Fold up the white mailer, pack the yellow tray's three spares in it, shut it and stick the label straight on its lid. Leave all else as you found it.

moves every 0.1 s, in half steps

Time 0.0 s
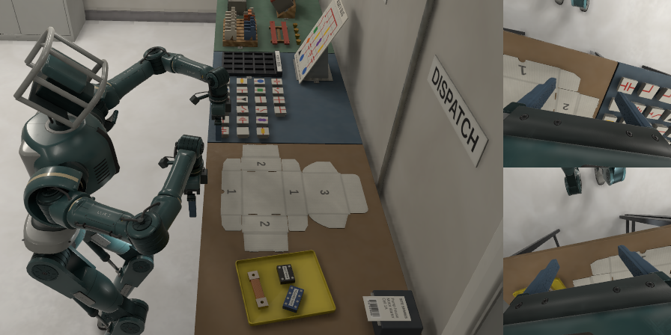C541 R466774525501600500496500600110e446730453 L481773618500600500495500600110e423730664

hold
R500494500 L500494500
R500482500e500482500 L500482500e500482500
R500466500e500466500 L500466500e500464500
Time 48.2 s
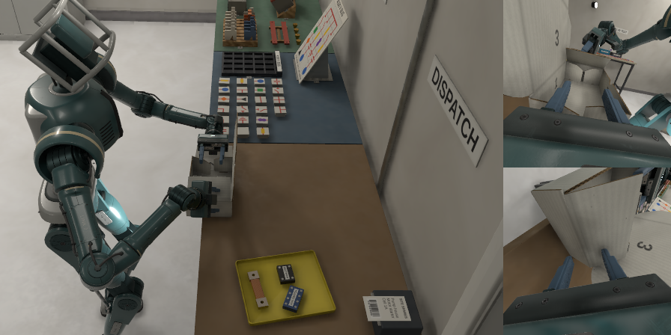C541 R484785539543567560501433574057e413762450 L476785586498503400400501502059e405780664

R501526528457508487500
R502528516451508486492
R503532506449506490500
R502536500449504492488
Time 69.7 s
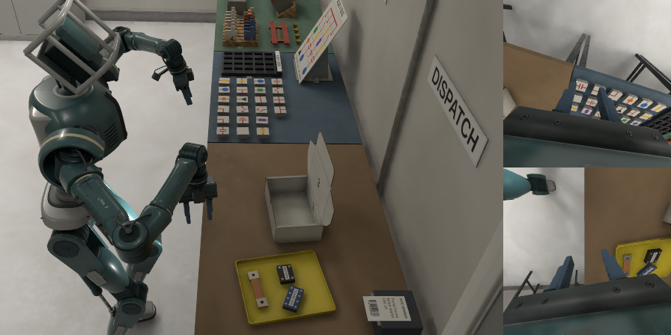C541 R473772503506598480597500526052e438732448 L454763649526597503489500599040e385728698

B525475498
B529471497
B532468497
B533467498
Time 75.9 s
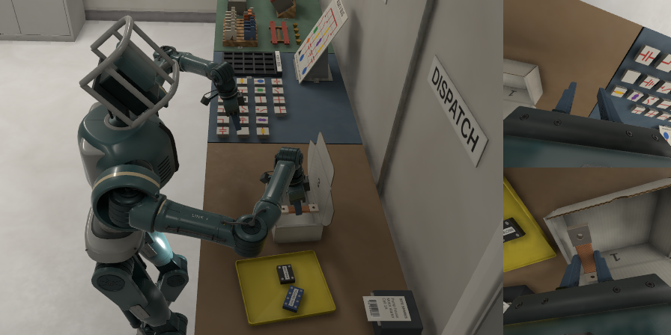C541 R548780525521598502491500600025e507733455 L499763613526597502491500600040e432728662

hold
hold
R498498500
R498496500
hold
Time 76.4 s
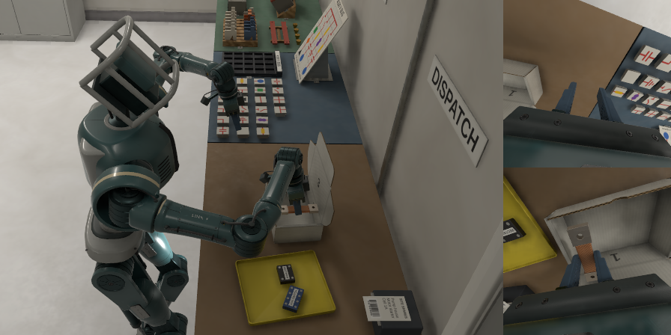C541 R547780525521598502491500600025e507733455 L499763613526597502491500600040e432728662

hold
hold
R504538500
R506576503
R504592502
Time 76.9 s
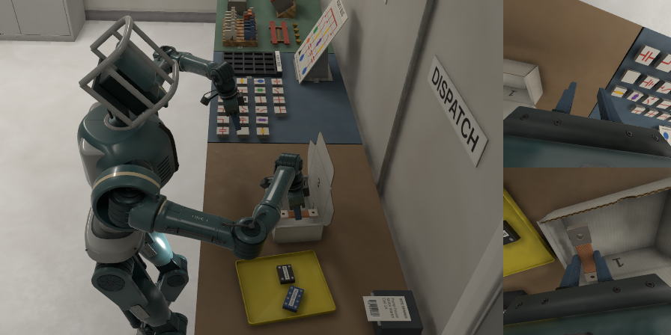C541 R548788525521598501491500600025e506736456 L499763613526597502491500600040e432728662

R502584500
R498562500
R498536500502498500513
R500516500
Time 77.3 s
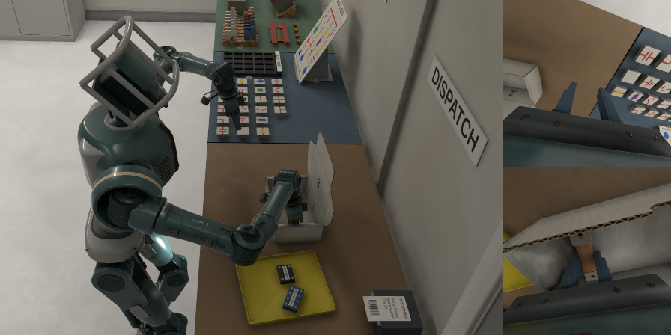C541 R548802525521598502490500600030e505743456 L499763613526597502491500600040e432728662

R500504500500500500500
hold
R498492500
R500452500
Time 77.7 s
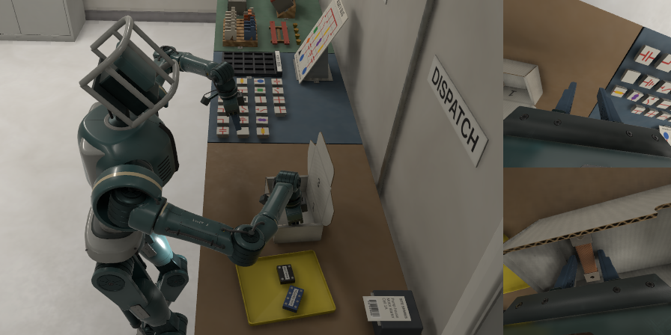C541 R548802525521598502490500600038e505743456 L499763613526597502491500600040e432728662

R502412500500502500500
R502398500500512500500
R500408496500522500500
R500432484498536500500
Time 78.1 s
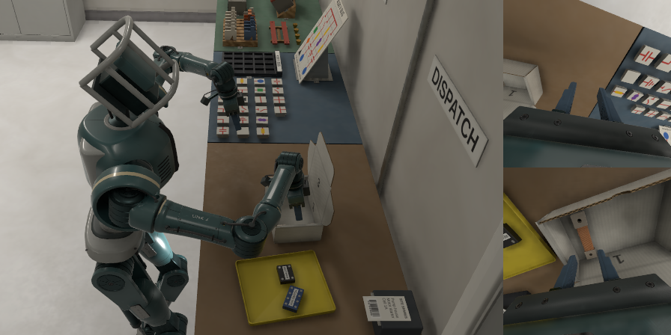C541 R548782525521598501499499600038e507733456 L499763613526597502491500600040e432728662

R497456468498550502500
R495478449500554500500
R494492435500554500500
R495496427500554500500
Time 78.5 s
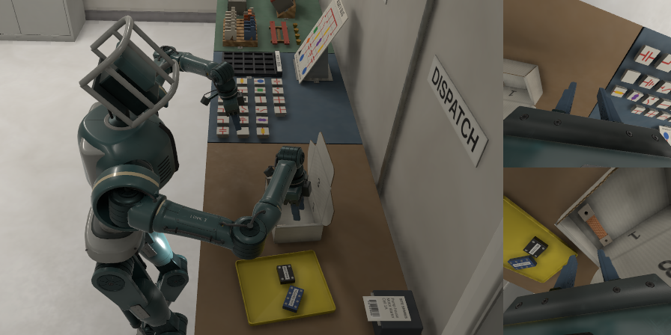C541 R547776515520598492537500593038e506731451 L499763613526597502491500600040e432728662

R495498429500554500500
R493498431500554502500
R493500429500554502500
R493502429498554500500
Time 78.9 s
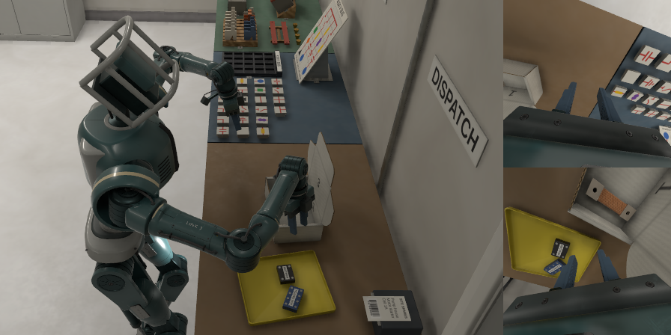C541 R546776499514598486572500570038e503731441 L499763613526597502491500600040e432728662

R491502429498554500500e482490458
R493504431500554500500e482486460
R493504431500554500527e480498462
R493506431500554502500
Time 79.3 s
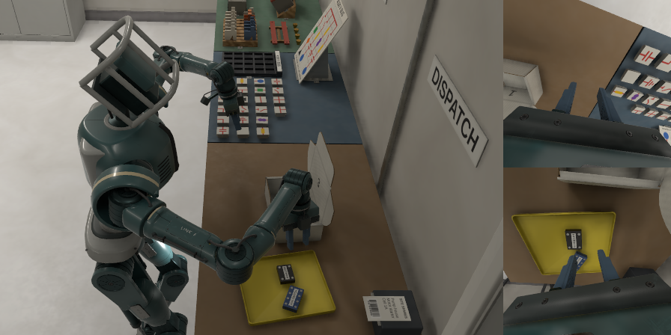C541 R544776483507598481594500534042e498730432 L499763613526597502491500600040e432728662

R493508433500554502500
R493506433498554500500
R491506431498554500500
R491508433500554500500
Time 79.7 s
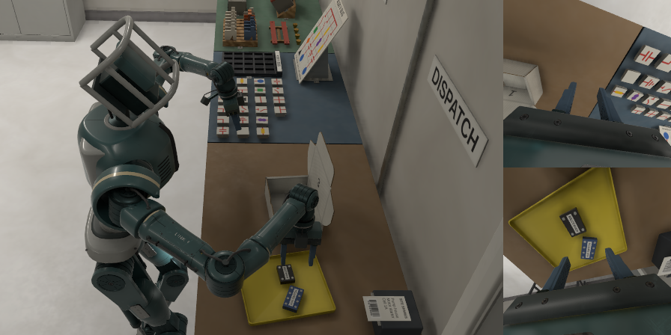C541 R542778468498598479600500493065e493731424 L499763613526597502491500600040e432728662

R492516439500550500500
R496544455498536500500
R499568474500520500500
R497550488500508500500
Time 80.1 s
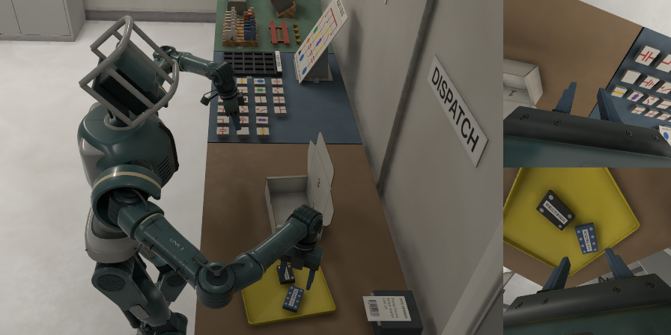C541 R541787458493598481594500465065e488734419 L499763613526597502491500600040e432728662

hold
hold
hold
R502520500
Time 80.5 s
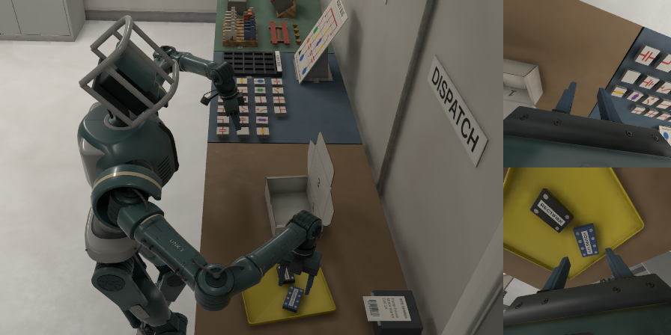C541 R540789457493598481593500464065e488735419 L499763613526597502491500600040e432728662

R502540502
R502550502
R502546500
R500534500
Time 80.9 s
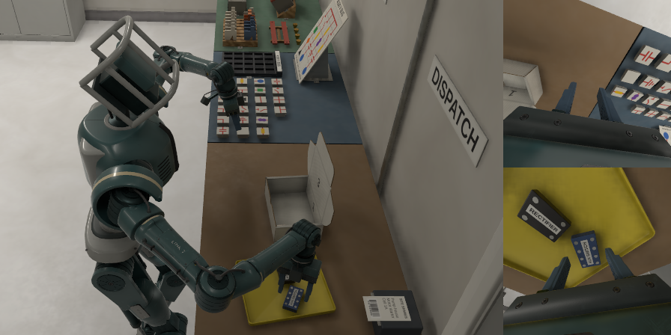C541 R541799458493598481593500464065e488739420 L499763613526597502491500600040e432728662

R498520500500500500493
R500510500
R500502500500500500493
R500500500500500500493
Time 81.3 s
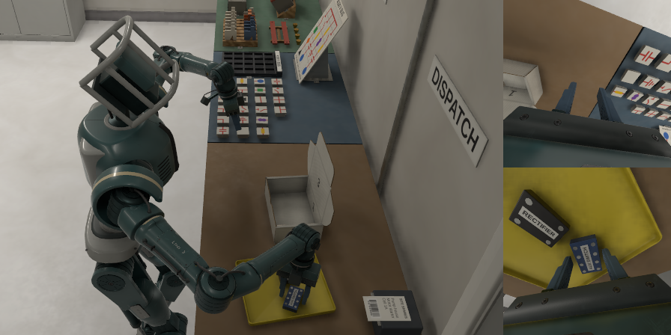C541 R541801458493598481593500464055e488740420 L499763613526597502491500600040e432728662

R500500500500500500493
R500500500500500500493
R500500500500500500493
R500500500500500500493
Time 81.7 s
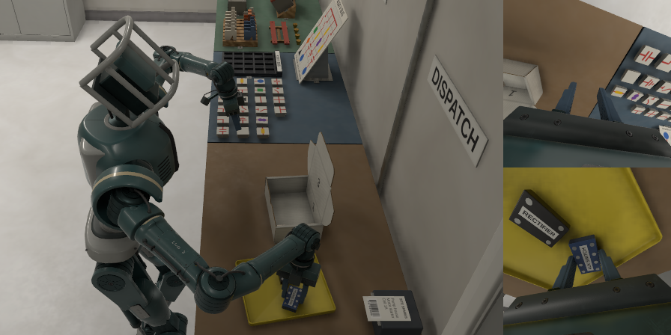C541 R541801458493598481593500464042e488740420 L499763613526597502491500600040e432728662

hold
R500500500500500500493
R500492500
R500452500500498500500
R502410500500492500500
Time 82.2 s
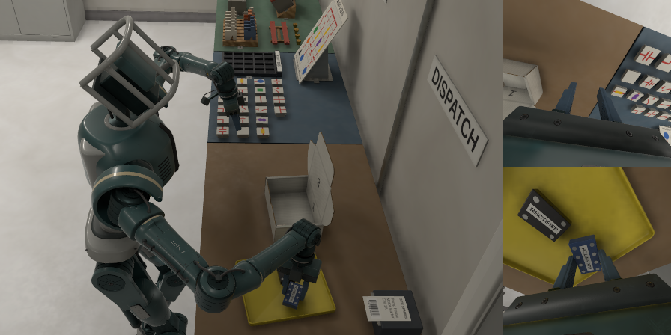C541 R541794457493598481594500466041e488738420 L499763613526597502491500600040e432728662

R502398504500474500500
R503408512500456500500
R506434539500448500500
R509464569500446500500
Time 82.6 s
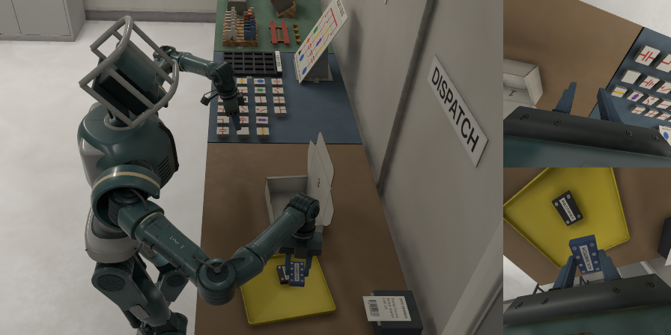C541 R542777464500598479600500498041e489731420 L499763613526597502491500600040e432728662

R509484591500446500500
R510494601500446500500
R510496603500446500500
R510496603502446500500
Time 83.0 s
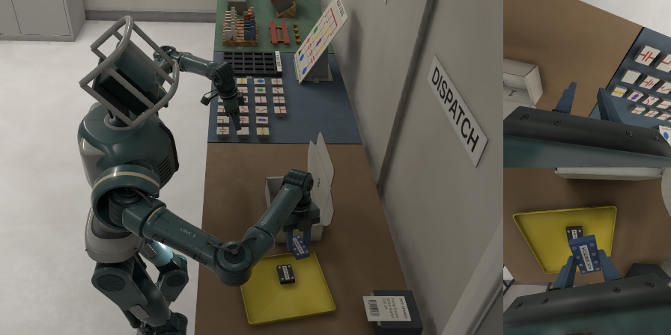C541 R544775486508598481592500539041e498730432 L499763613526597502491500600040e432728662

R508498603502448500500
R508500603500448500500
R510500605500446500500
R510500605502446500500
